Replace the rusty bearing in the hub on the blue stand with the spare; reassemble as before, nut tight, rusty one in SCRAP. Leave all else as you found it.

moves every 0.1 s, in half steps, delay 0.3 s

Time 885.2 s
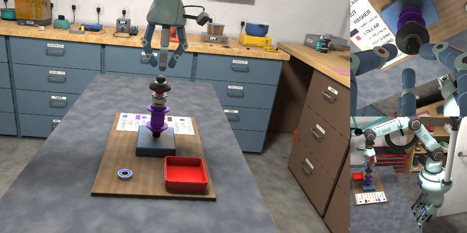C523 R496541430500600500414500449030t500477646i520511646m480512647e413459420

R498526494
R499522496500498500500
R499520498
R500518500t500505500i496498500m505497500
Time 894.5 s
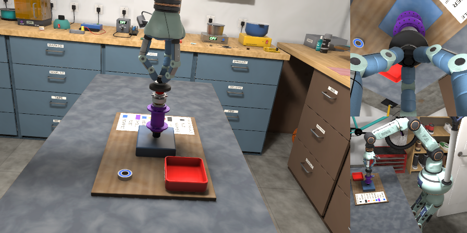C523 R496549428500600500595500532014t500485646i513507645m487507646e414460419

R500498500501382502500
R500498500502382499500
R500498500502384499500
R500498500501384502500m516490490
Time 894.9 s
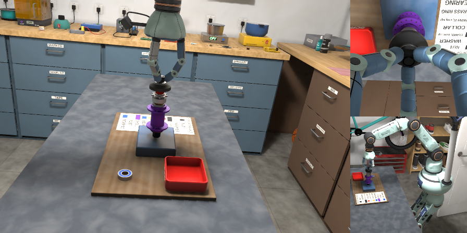C523 R496549428500600500537500593014t500485646i513507645m487507646e414460419

R500498500501384502500
R500498500500384500500
R500498500500382500500
R500498500500390500500t500508496i490494495m512492493
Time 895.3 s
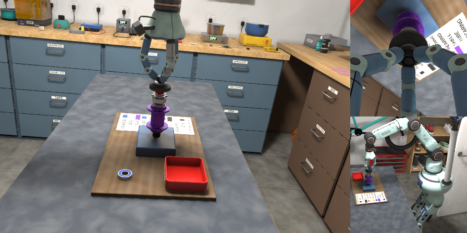C523 R496549428500600500452500588014t500485646i513507645m487507646e414460419

R500498500500428500500t500503499i497498499m504497498
R500498500500480500500t500499500i501500500m499501500
R500500500500542500500t500497500i503501500m497502500
R500500500500590500500t500496500i503502500
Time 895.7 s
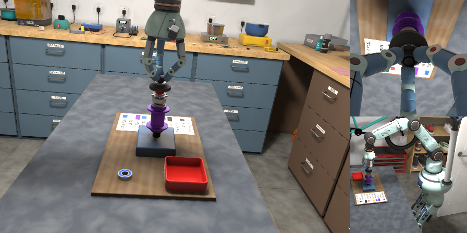C523 R496549428500600500403500522014t500485646i513507646m487507646e414460419

R500500500500614500500
R500500500499618498500t500499500i501501500
R500500500499618498500m499500500
R500500500500616500500m498501500
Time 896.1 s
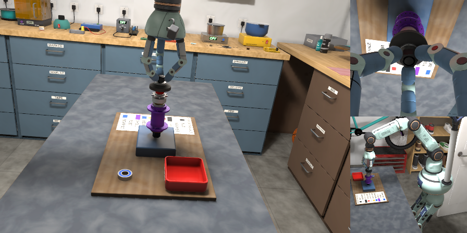C523 R496548428500600500410500543020t500482646i516508646m485509647e414460419

R500500500500616500500t500499500i501501500m498502500
R500500500498618501500t500498500
R500500500498618501500t500498501m499501500
R500502500499618498500
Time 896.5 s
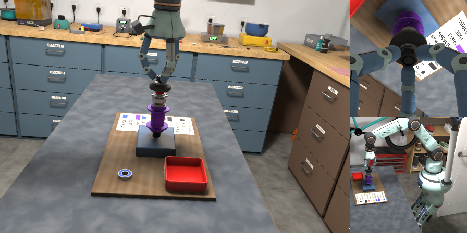C523 R496548428500600500475500597022t500481646i517509646m483509647e414459419

R500500500499618498500
R500500500499618498500i501500500
R500500500500618500500
R500500500500618500500
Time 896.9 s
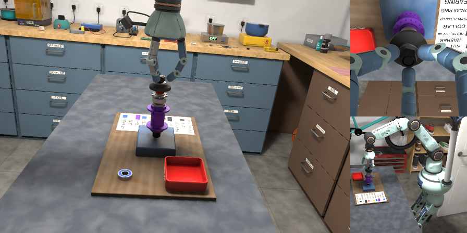C523 R496549428500600500558500582026t500479647i518510646m482510647e414460419

R500500500500618500500
R500500500499618498500
R500500500499618498500
R500500500499618498500
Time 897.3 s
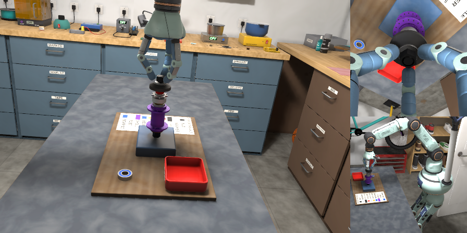C523 R496549428500600500600500508026t500479647i519510646m482510647e414460419

R500500500500616500500
R500500500500616500500
R500500500500618500500
R500500500497616500500t500506500i496498501m504498500
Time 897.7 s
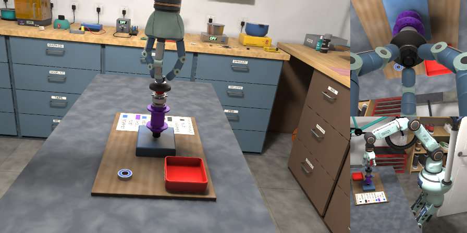C523 R496549428500600500570500428026t500479647i519510646m482510647e414460419

R500500500497618500500
R500500500499610498500t500506500i496498500m504498500
R500500500500570500500t500501500i495497500m505497500
R500500500500526500500i494497500m505497500
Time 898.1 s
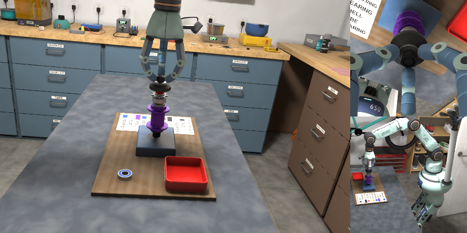C523 R496549428500600500491500400025t500480647i518510646m482510647e414460419

R500500500t500502499i498499499m501499499
Rt500508497i493496496m507496496
R500500500500490500500t500513494i487493491m513493491
R500500500500450500500t500515493i483491489m517490490
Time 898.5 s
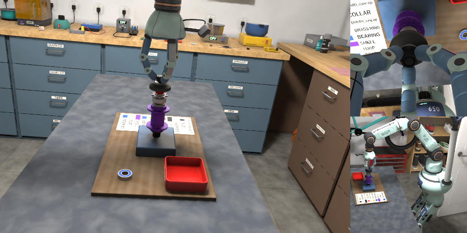C523 R496549428500600500442500419017t500483647i515508648m486508647e414460419

R500498500500408500500t500513493
R500498500501388502500m516491491
R500498500501384502500
R500498500503384500500i485491491
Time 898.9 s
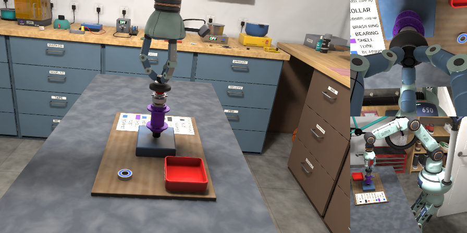C523 R496549428500600500455500411014t500486646i513508646m487508646e414460419

R500498500503384500500
R500498500500384500500
R500498500500384500500
R500498500501384502500
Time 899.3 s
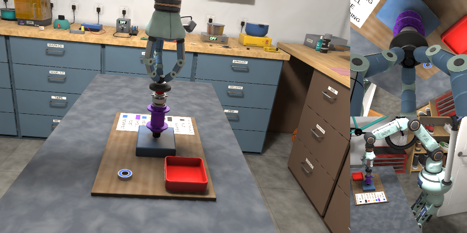C523 R496549428500600500537500407014t500486646i513508646m486508646e414460419

R502498499501382502500
R502498499501382502500
R500498500501382502500
R500498500502384499500m516493490
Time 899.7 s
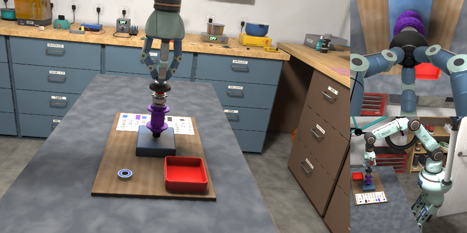C523 R496549428500600500591500458014t500486646i513508646m487508646e414460419

R501498502502384499500
R501498502501384502500
R501498502501382502500
R501498502500384500500
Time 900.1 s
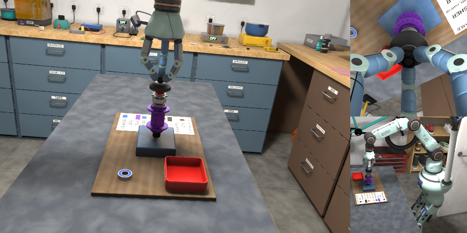C523 R496549428500600500585500552014t500486646i513507646m487507646e414459419

R500498500500384500500
R498498501501382502500t500514493i484493491m515492492
R501498502501384502500
R501498502501382502500
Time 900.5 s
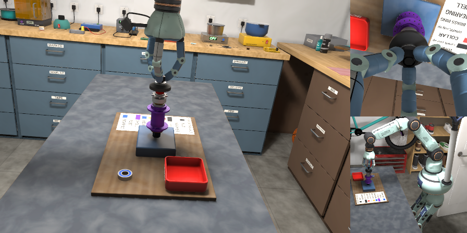C523 R496549428500600500515500599014t500486646i514507646m488508646e414460419

R498498501502384499500
R498498501502382499500
R498498501500392500500t500510496i487494494m512494494
R498498501500430500500t500503498i496498498m504498498
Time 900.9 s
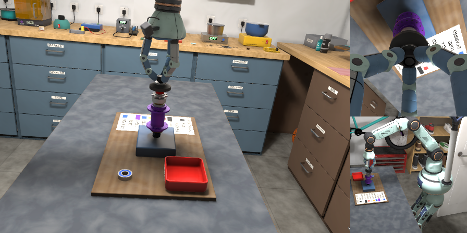C523 R496549428500600500435500576014t500486646i514508646m487508646e414460419

R498498501500478500500t500499500i501500500m499501500
R498498501500542500500t500497500i503501500m497502500
R500498500500590500500t500496500i504503500m496502500
R500500500500614500500
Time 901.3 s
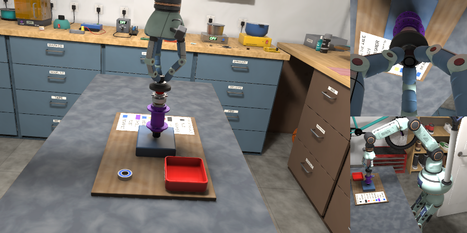C523 R496548428500600500401500512014t500486646i514508647m487508646e414459419

R500502500498618501500i502502500m498501500
R500500500498618501500
R500500500499616498500t500499500
R500500500499616498500t500498500m499500500
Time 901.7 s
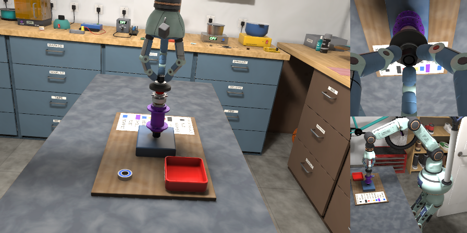C523 R496548428500600500421500561023t500481647i518510647m484510646e414459419

R500500500500616500500
R500500500500618500500
R500500500499616498500
R500500500497616500500m499500500
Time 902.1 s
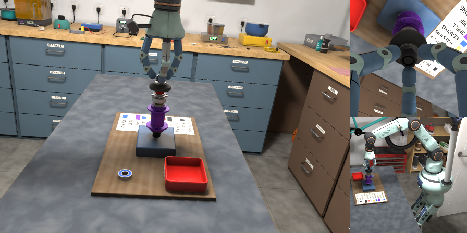C523 R496548428500600500485500599025t500480647i518511647m483511646e414459419

R500500500500616500500
R500500500500616500500
R499500498500616500500
R500500500499618498500
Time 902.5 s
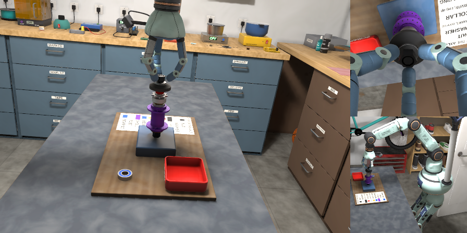C523 R496548428500600499574500567026t500479647i518511647m482511646e414460419

R500500500499616498500
R500500500500616500500
R500500500500618500500
R500500500497616500500
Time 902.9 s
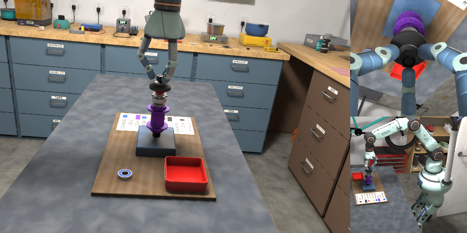C523 R496548428500600500599500486026t500479647i518511647m481511646e414460419

R500500500497616500500
R500500500499618498500
R500500500499618498500t500505500i495497500m504498500
R500500500499618498500
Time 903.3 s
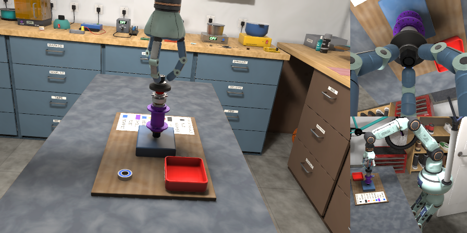C523 R496548428500600500554500416026t500479647i518511647m481511646e414460419

R500500500500608500500t500505500
R500500500500568500500t500505500i499499499m504498500
R500500500500526500500t500499500m504498500
Rm504497500
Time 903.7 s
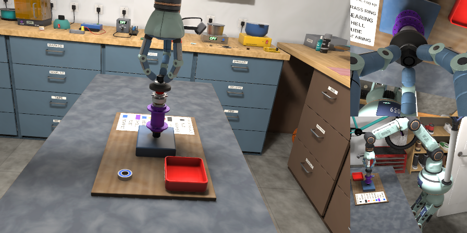C523 R496548428500600500470500405021t500482647i516509647m484510646e414460419

Rt500505497i492496497m505497497
R500500500500490500500t500509496i489494495m508495495
R502500499500450500500t500508497i491495496m506496495
R500498500500408500500t500507497i490494495m508495495
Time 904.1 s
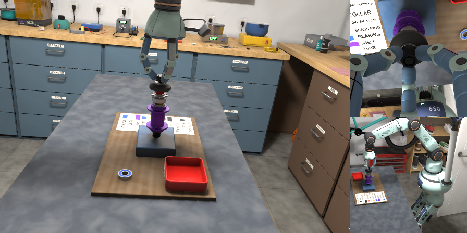C523 R496548428500600500442500419018t500483647i516508647m486508647e414460419

R500498500500388500500t500508497i490493495m511495495
R500498500501384502500t500510496i488492494m512494494
R500498500501382502500t500511495i487491492m514493492
R500500500503384500500t500512494i485490491m515492491
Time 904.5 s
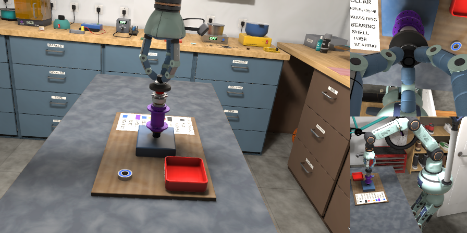C523 R496548428500600500473500404015t500485646i513508646m486507646e414460419

R500500500503382500500t500513494i484490491m516492491
R500498500501382502500
R500498500500382500500
R500498500500384500500
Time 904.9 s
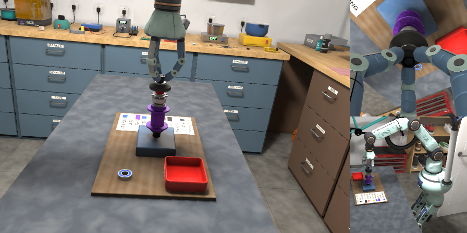C523 R496548428500600500556500417014t500485646i513508646m486507646e414460419

R500498500501384502500
R500500500501382502500
R500500500501384502500
R500498500500384500500
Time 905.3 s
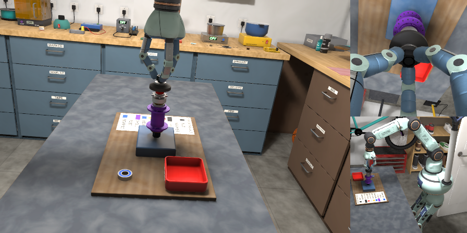C523 R496548428500600500599500489014t500486646i513508646m487507646e414459419

R501498502500382500500
R501498502501382502500
R501500502501384502500
R500500500503384500500
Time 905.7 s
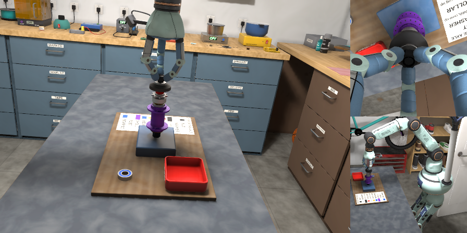C523 R496548428500600500572500569014t500486646i513508646m487507646e414459419

R500498500502382499500i484490490m515494492
R500498500500382500500
R501498502500382500500
R501500502501384502500
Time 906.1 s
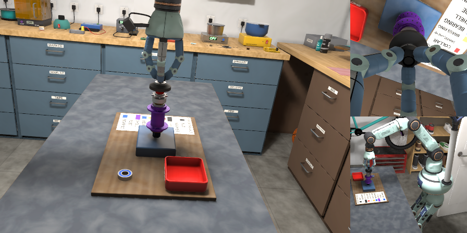C523 R496548428500600500494500600014t500485646i513507646m487507646e414460419

R500498500501384502500
R498498501500392500500t499510495i487493493m511494494
R498500501500428500500t500503498i496497498m504498498
R500500500500478500500t500499500i501500500m499501500
